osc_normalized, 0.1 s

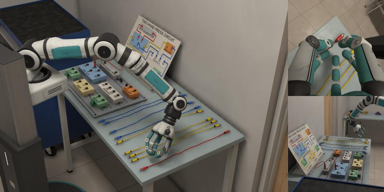R 287 -555 68, -66 -7 -75, 14 97 -21, 29, tips 0 -22 146, 21 -7 146, 13 18 146, -14 18 147, -22 -7 146. Base. Camera -770 -1561 1346, 58 59 -55, 71 -70 0

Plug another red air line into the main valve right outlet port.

[-0.047, 0.004, -0.044, 0.001, 0.002, -0.014, 0.63, 0.000, 0.000, 0.000, 0.000, 0.000, 0.000, 0.000, 0.000, 0.000, 0.000, 0.000, 0.000, 0.000, 0.000, 0.000, 0.000, 0.000, 0.000]
